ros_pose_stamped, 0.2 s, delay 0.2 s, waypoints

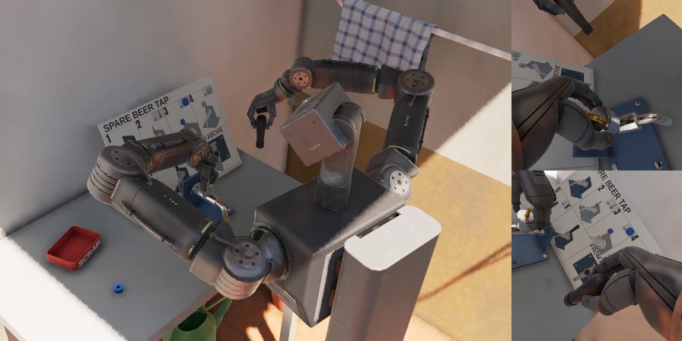R 534 -236 221, 0 0 -100, 79 61 0, 21, tips 13 22 104, 21 56 106, 5 55 105, -9 36 47, -18 35 43. L 501 -29 124, 0 2 -100, -51 86 2, 41, tips 12 -12 105, 20 -66 106, 6 -66 106, -8 -34 54, -18 -33 49. Base. Camera -521 727 1130, 59 -54 -60, -63 -77 6
right_pose: {position: {x: 0.5336, y: -0.2361, z: 0.2205}, orientation: {x: 0.443, y: 0.896, z: 0.001, w: 0.000}}
right_gripper: {position: 0.0205}
right_thumb: {thumb_x: 0.0133, thumb_y: 0.0225, thumb_z: 0.1045}
right_index: {index_x: 0.0206, index_y: 0.0559, index_z: 0.1057}
right_middle: {middle_x: 0.0048, middle_y: 0.0552, middle_z: 0.1052}
right_ring: {ring_x: -0.0089, ring_y: 0.0363, ring_z: 0.0471}
right_little: {little_x: -0.0184, little_y: 0.0350, little_z: 0.0429}
left_pose: {position: {x: 0.5014, y: -0.0289, z: 0.1241}, orientation: {x: -0.264, y: 0.965, z: 0.009, w: 0.003}}
left_gripper: {position: 0.0412}
left_thumb: {thumb_x: 0.0124, thumb_y: -0.0120, thumb_z: 0.1047}
left_index: {index_x: 0.0196, index_y: -0.0658, index_z: 0.1056}
left_middle: {middle_x: 0.0055, middle_y: -0.0656, middle_z: 0.1056}
left_ring: {ring_x: -0.0085, ring_y: -0.0338, ring_z: 0.0543}
left_little: {little_x: -0.0182, little_y: -0.0328, little_z: 0.0485}
base: {forward: 0.0000, left: 0.0000, turn_left: 0.000}

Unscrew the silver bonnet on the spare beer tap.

right_pose: {position: {x: 0.5342, y: -0.2359, z: 0.2209}, orientation: {x: 0.446, y: 0.895, z: 0.000, w: 0.000}}
right_gripper: {position: 0.0060}
right_thumb: {thumb_x: 0.0143, thumb_y: 0.0320, thumb_z: 0.1020}
right_index: {index_x: 0.0194, index_y: 0.0506, index_z: 0.1042}
right_middle: {middle_x: 0.0049, middle_y: 0.0508, middle_z: 0.1038}
right_ring: {ring_x: -0.0091, ring_y: 0.0365, ring_z: 0.0468}
right_little: {little_x: -0.0178, little_y: 0.0348, little_z: 0.0435}
left_pose: {position: {x: 0.5028, y: -0.0286, z: 0.1238}, orientation: {x: 0.087, y: 0.996, z: -0.001, w: 0.001}}
left_gripper: {position: 0.0416}
left_thumb: {thumb_x: 0.0122, thumb_y: -0.0119, thumb_z: 0.1047}
left_middle: {middle_x: 0.0056, middle_y: -0.0652, middle_z: 0.1056}
left_ring: {ring_x: -0.0085, ring_y: -0.0338, ring_z: 0.0545}
left_little: {little_x: -0.0181, little_y: -0.0327, little_z: 0.0497}
base: {forward: -0.0001, left: -0.0003, turn_left: 0.000}
